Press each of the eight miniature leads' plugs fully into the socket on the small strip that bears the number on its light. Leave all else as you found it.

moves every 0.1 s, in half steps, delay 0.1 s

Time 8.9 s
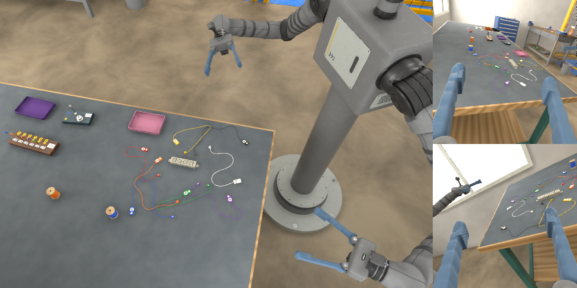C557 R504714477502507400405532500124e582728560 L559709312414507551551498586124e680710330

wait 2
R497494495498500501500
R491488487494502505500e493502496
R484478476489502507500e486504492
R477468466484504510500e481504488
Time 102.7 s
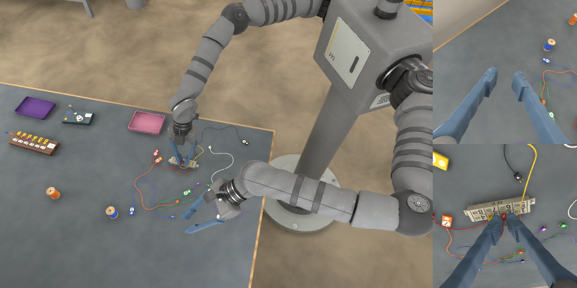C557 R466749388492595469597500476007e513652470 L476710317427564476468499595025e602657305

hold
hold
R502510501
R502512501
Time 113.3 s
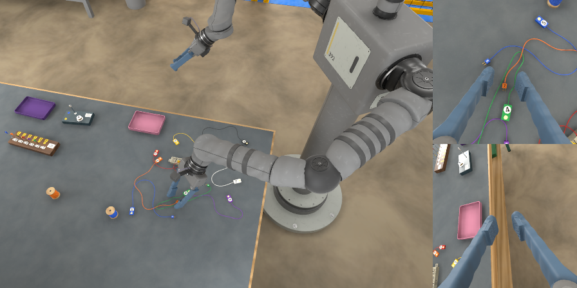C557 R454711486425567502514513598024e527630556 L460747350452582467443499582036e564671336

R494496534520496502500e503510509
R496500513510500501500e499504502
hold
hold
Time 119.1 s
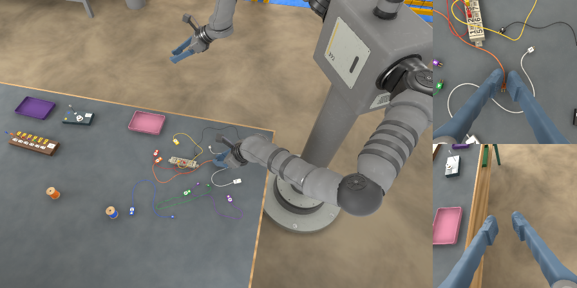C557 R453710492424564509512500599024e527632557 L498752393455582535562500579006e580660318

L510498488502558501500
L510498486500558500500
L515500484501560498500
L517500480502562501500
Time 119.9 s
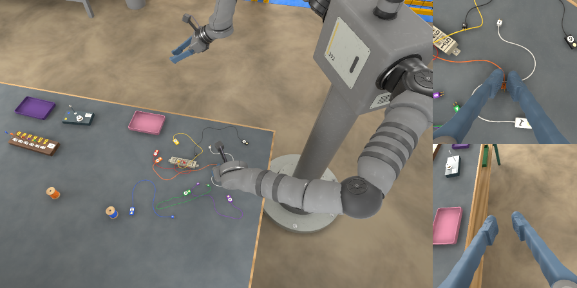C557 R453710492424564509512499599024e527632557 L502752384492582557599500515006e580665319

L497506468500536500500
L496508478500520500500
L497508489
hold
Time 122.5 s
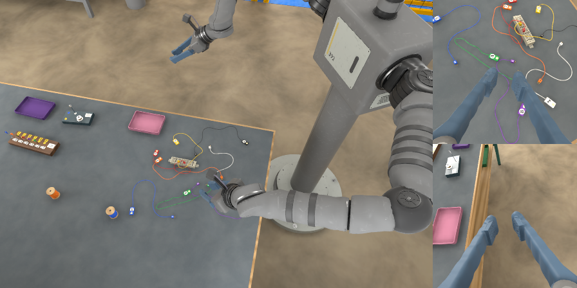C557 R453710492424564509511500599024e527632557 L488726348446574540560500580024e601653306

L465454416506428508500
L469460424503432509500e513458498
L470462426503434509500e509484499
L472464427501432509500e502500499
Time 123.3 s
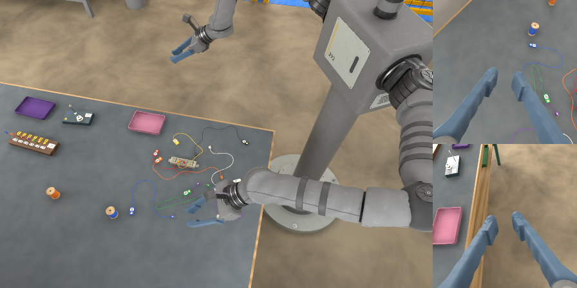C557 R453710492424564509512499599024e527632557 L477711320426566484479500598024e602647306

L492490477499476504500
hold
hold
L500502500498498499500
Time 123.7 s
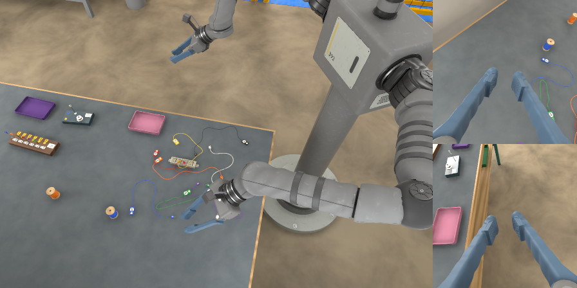C557 R453710492424564509512499599024e527632557 L476710317427564476469499595024e600647306

hold
hold
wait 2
R500502500498500499500
R503504497499500498500
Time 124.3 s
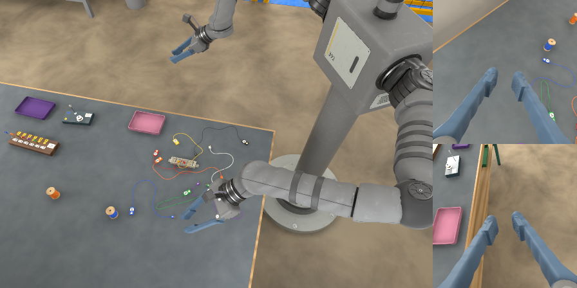C557 R453710492424564509512500599024e527632557 L476710317427564476468500595024e600647307

R506510495497500495500
R511516491496502493500
R514522490493502488500
R519526485492502485500e496500493
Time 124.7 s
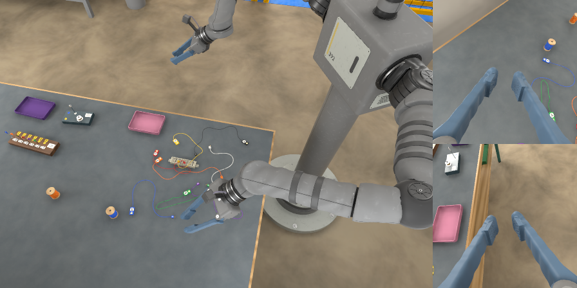C557 R454712491426567508512501599024e526633557 L476710317427564475468500595024e600647307

R522530482491502483500e494498492
R528534477489504480500e493500489
R532538472486506477500e493504489
R537542467483506474500e491506489
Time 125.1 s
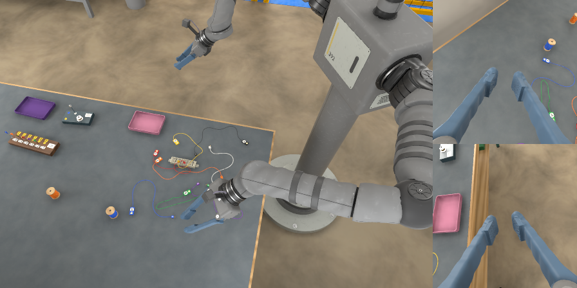C557 R458718488434575505515506599024e525633555 L476710317427564475468500595024e600647307

R543544461482506471500e491506489
R551544457480506469500e491508489
R555542450479508466500e489510488
R561540445476510463500e488512486
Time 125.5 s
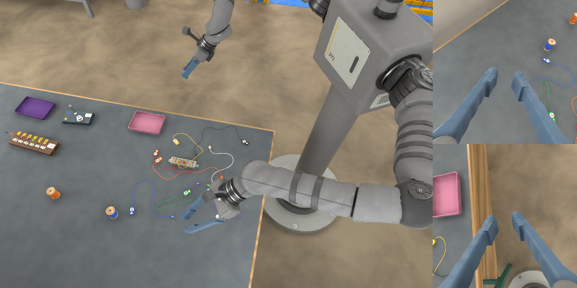C557 R466726481449586499521514597024e523634553 L476710317427564475468500595024e600647307

R565538438474512463500e488512486
R569532431470514460500e488512486
R575526425469514457500e486514483
R576518416467516457500e486516483
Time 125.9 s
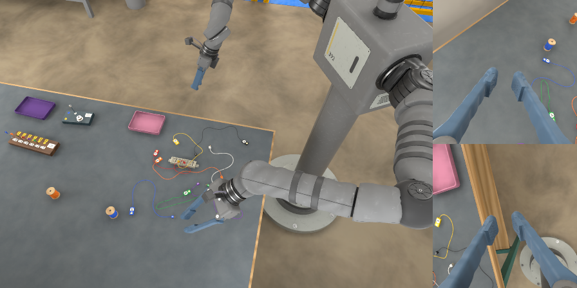C557 R478733469470595487533523592024e521636549 L476710317427564475468500595024e600647307

R578510409466520454500e485518481
R578500402465522452500e485520481
R575490397463524451500e485520481
R570480394461528449500e487522481
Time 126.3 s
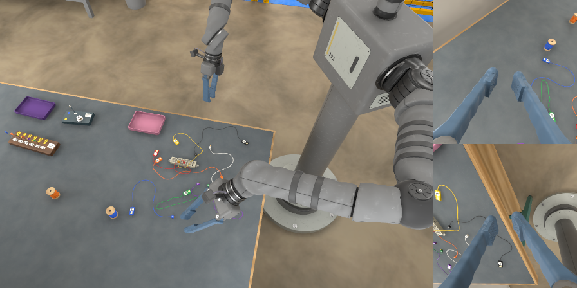C557 R493734452495595469552529581024e518639545 L476710317427564475468500595024e600647307

R565468388459530448500e487524481
R557458388460534446500e487528481
R548448385460536446500e487528479
R536440388461540444500e487530479
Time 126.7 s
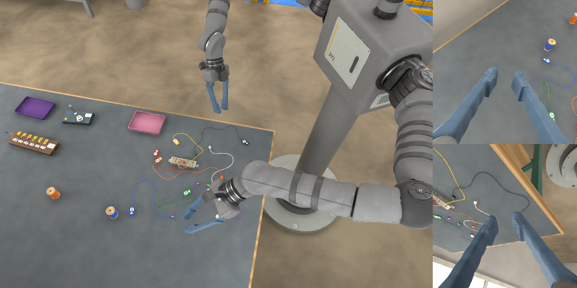C557 R504728432516583447575525561024e515643541 L476710317427564475468500595024e600647307

R524434388461542442500e487532479
R510428392464544441500e487534479
R494426398464546439500e488538478
R481426404467548438500e490538478
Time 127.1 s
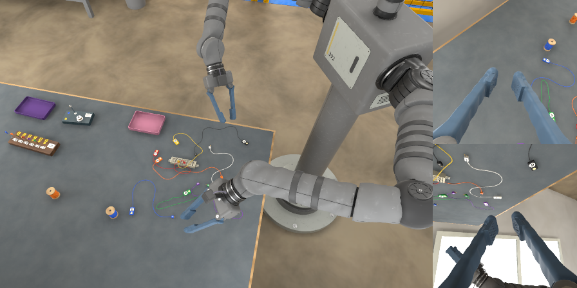C557 R508716412525561425594505535024e512648536 L476710317427564475468500595024e600647307

R467430410469550436500e490540478
R455436420474552436500e490540478
R444446429476552434500e492542479
R435456438479552433500e494542479
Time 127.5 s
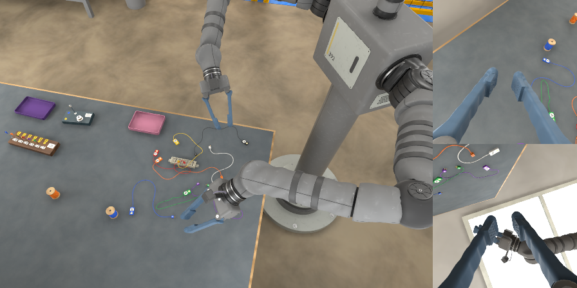C557 R502704396518537409595469506024e510654531 L476710317427564475468500595024e600647307

R430468447481552432500e494544479
R427482457486552429500e496544480
R429498466489550428500e496544480
R432510471491548428500
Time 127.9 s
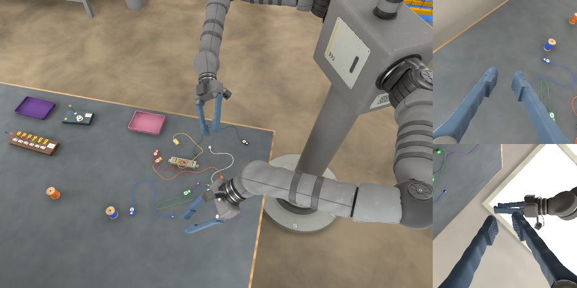C557 R490698386501524403571431484024e509660527 L476710317427564475468500595024e600647307

R436524476495546427500
R445534483497542428500
R453544488499540427500
R465552491501536427500e501544482
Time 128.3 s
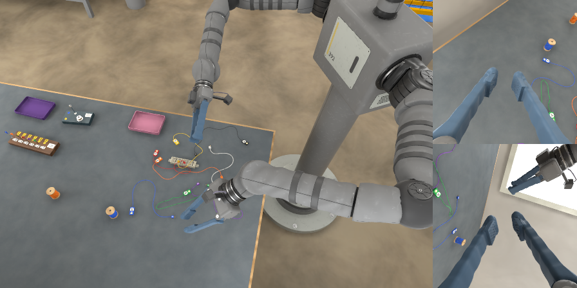C557 R479703382485524404527408472024e509667523 L476710317427564475468500595024e600647307

R480556492503532428500
R492562493503528428500e503544482
R502562494503526428500e505542483
R512560493504522430500e505542483
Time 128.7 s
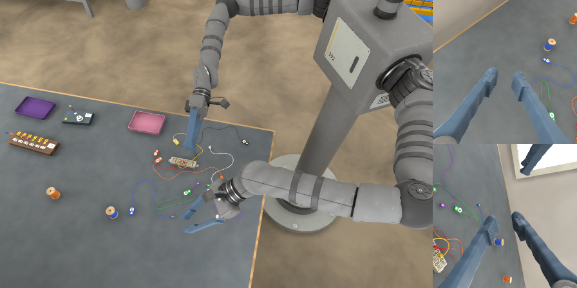C557 R475713381480534408477407470024e509673519 L476710317427564475468500595024e600647307

R521556492506520433500e505536483
R530552492505516435500e505532483
R536546492504514439500e505530485
R542540492503510440500e507528485
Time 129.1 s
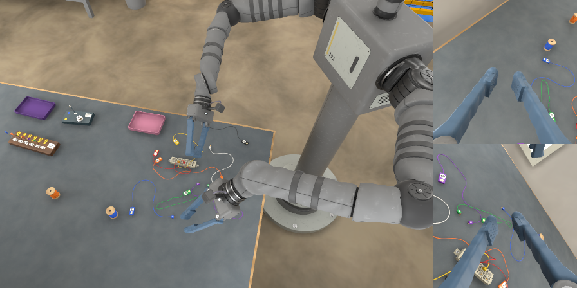C557 R479724379486545412437427473024e510680516 L476710317427564475468500595024e600647307

R545532491503508442500e506526487
R547526491502506446500
R547520489501504450500
R545514491501502454500
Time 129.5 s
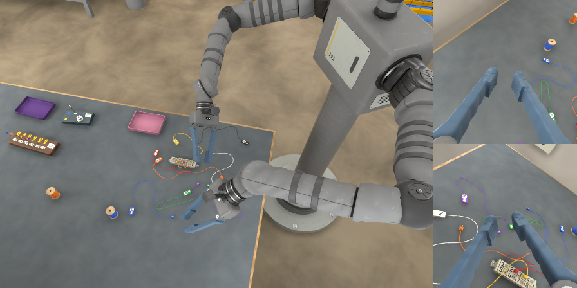C557 R488729378499549413415454475024e511684514 L476710317427564475468500595024e600647307

R543510490501502456500
R542504492500500460500
R538502493500500465500
R533500493499500468500
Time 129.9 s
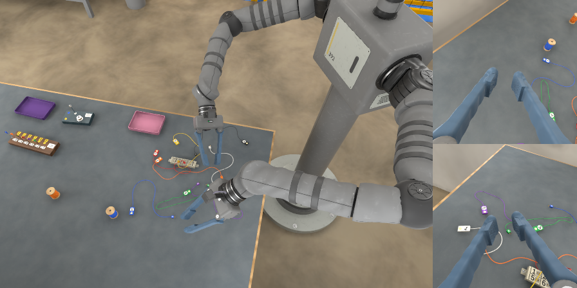C557 R495731376511548413405479476024e512688512 L476710317427564475468500595024e600647307

R529498494499500475500
R525498495498500479500
R520496496499498483500
R516498496500498485500
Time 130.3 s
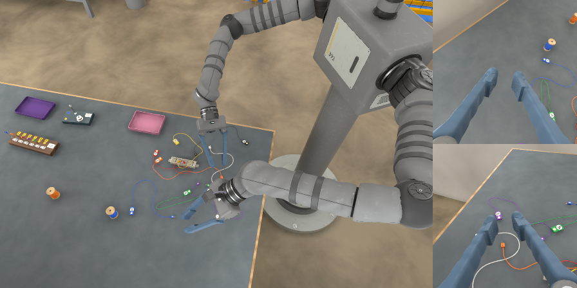C557 R500731375519545413403494477024e513690511 L476710317427564476468500595024e600647307

R509496499499500489500
R504500499
hold
hold
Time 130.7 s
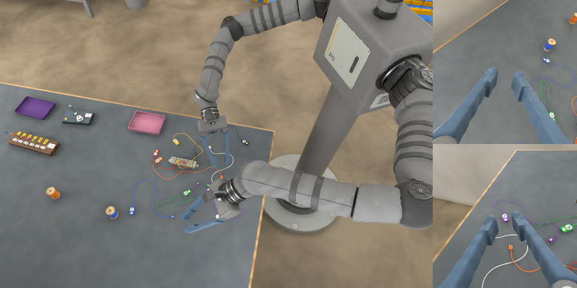C557 R502730375521544413403500476024e514691511 L476710317427564476468500595024e600647307

R500510500500500500512
R500522500
R502536501
R500548500
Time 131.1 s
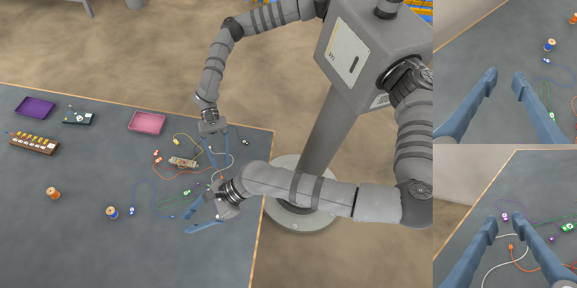C557 R502733375521544413403500476025e514693510 L476710317427564476468500595024e600647307

R500554500
R500556500
R500544500
R500532500
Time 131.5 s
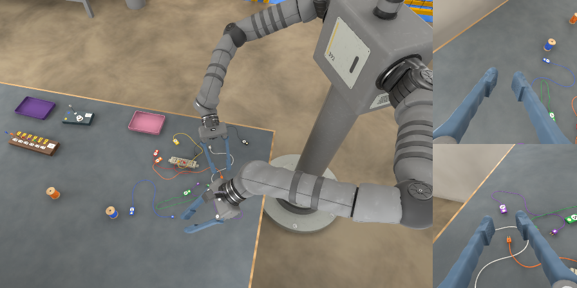C557 R502742375522544413403500476036e517699509 L476710317427564475468500595024e600647307

R500516500
hold
hold
R500500500
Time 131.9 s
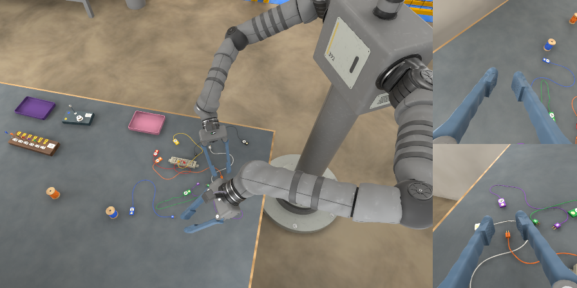C557 R502745375521544413403500476036e518701508 L476710317427564476468500595024e600647307

hold
R500500500500498500479
R500504500
R501510498500496500500
R502518499
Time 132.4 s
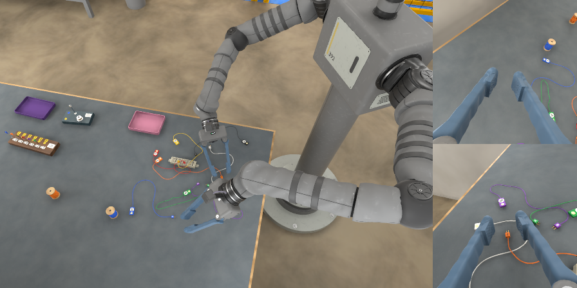C557 R502746375523544413403500475023e518701508 L476710317427564476468500595024e600647307

R502524499499496502500
R502526499
R501524498
R501520498
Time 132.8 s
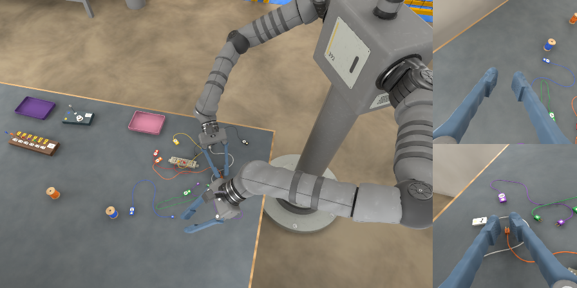C557 R502750374524544413404499473015e520704506 L476710317427564475468500595024e600647307

R502518501
R502512501
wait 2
R502510501502500501493
L500500500
hold
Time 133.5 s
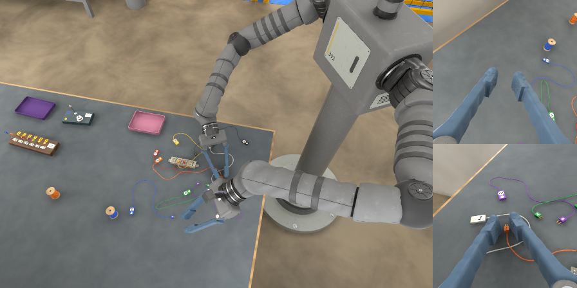C557 R503752374524543413404499473015e521705505 L476710317427564476468500595024e600647307

hold
hold
hold
hold
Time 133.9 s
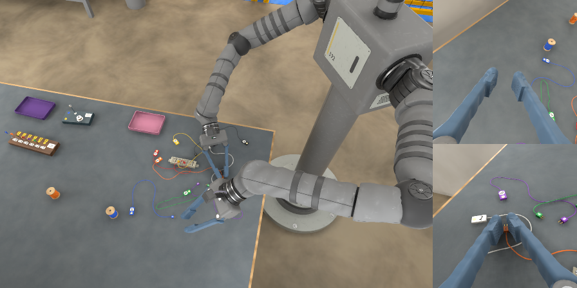C557 R503752374524543413404499473008e521705506 L476710317427564475468500595024e600647307

hold
R496488501e489482503
R490464499
R479438494501498509500
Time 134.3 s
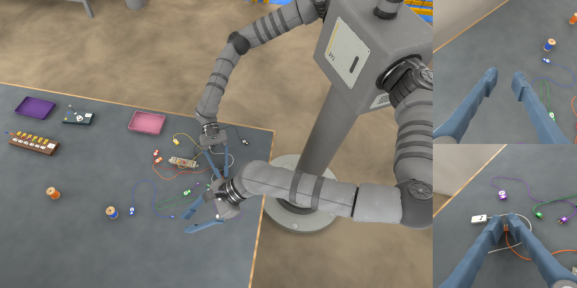C557 R502750374524544413404500474007e519703506 L476710317427564476468500595024e600647307

R472428487501494517500
R465440485500490529500
R465456485500488535500
R464472489500486540500
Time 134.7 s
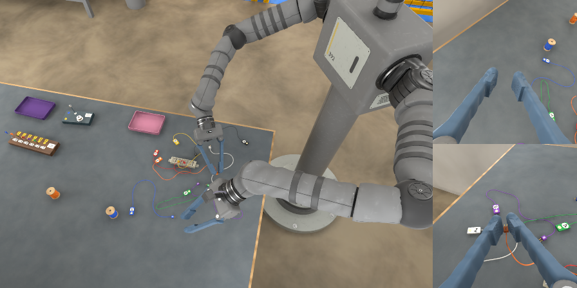C557 R497739372521547414406485469007e515695504 L476710317427564475468500595024e600647307

R464480489502484542500
R465486491502484542500
R467488492502484542500
R466492494502484540500
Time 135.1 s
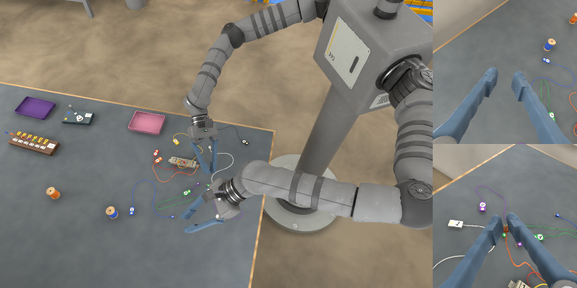C557 R491736370516553417417461459007e514691501 L476710317427564475468500595024e600647307

R466492494504482541500
R470496497505480539500
R470496497505480539500
R471496500505480539500
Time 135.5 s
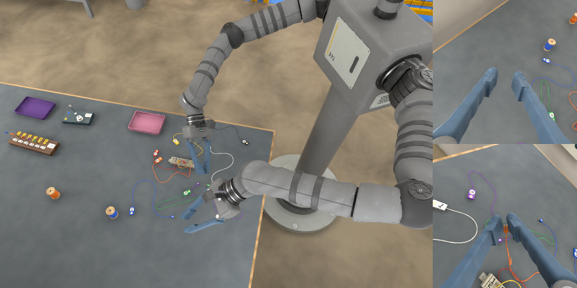C557 R485735370512558420435444449007e513689497 L476710317427564475468500595024e600647307

R471496499507480540500
R472496502507480538500
R472498502507478538500
R474496504507478538500
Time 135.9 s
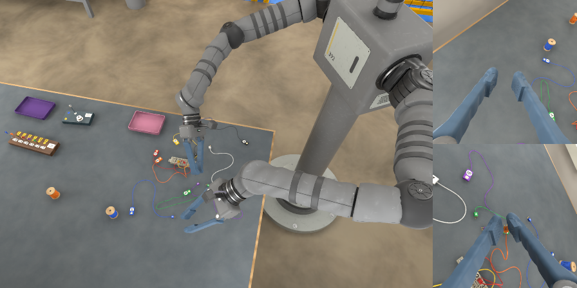C557 R479734370508564423458433439007e512686494 L476710317427564475468500595024e600647307

R474498504507476538500
R475498507508476536500
R475498507510476536500
R477498508510474535500
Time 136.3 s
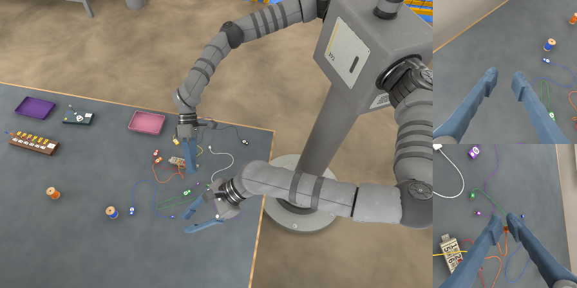C557 R475733371504569428484429432007e512684492 L476710317427564475468500595024e600647307

R478498510510474535500
R478498512510474535500
R479498514511472533500
R479500514511472533500
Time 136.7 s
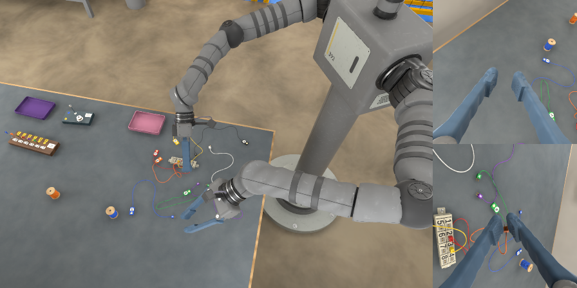C557 R471733373500574433512433427007e511681490 L476710317427564475468500595024e600647307

R479500514512472531500e496482493
R483498516512470531500e495480494
R483498516512470531500
R484500518512468529500
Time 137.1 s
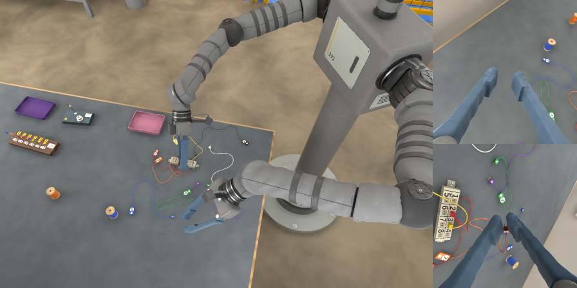C557 R467733376497578438538443427007e511678489 L476710317427564475468500595024e600647307

R483500520514468529500
R485500523514468529500
R486502525515468527500
R489502528515468526500
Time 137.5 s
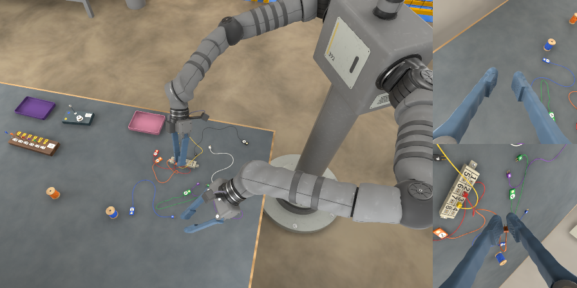C557 R464733380495582444562458433007e510677489 L476710317427564476468500595024e600647307

R490502526513468525500
R491502529513466525500
R493504531516466524500
R494506534516466524500
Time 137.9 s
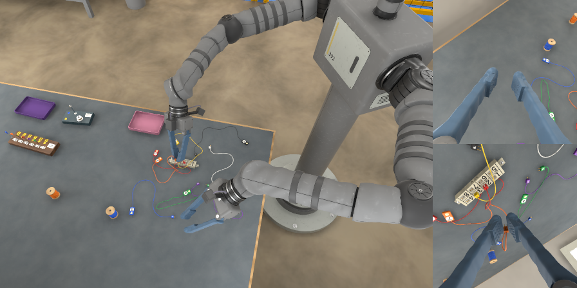C557 R463733385493586450580475445007e510675490 L476710317427564476468500595024e600647307

R496508534516464522500
R498512535514464521500
R498516533515464519500
R500530534516466517500
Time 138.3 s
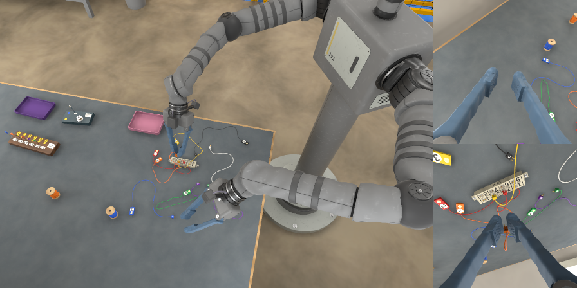C557 R462735391491589456593491464007e509675492 L476710317427564476468500595024e600647307

R500540534514468515500
R501548523510478509500
R500546513
R501534504
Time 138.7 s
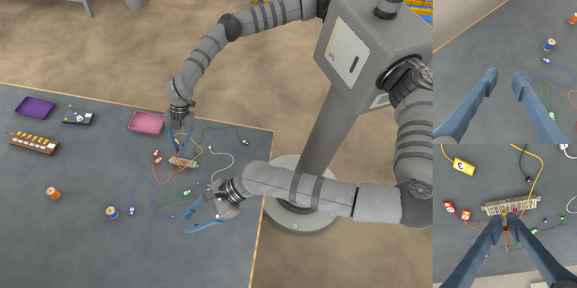C557 R462743396491592461598500478007e510678493 L476710317427564476468500595024e600647307

R500516500499500502500
hold
R500500500
hold
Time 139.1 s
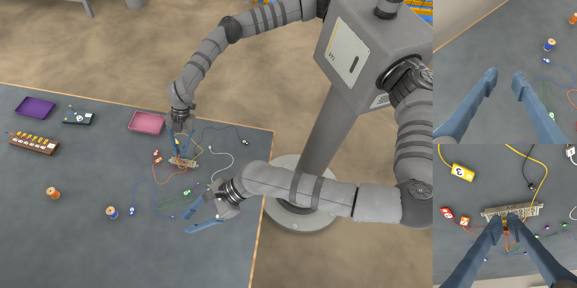C557 R462745396490591460598501478007e510680494 L476710317427564476468500595024e600647307

R499502502
R499512504496500499500
R498522506494502500500
R498526506e502512513
R499522502
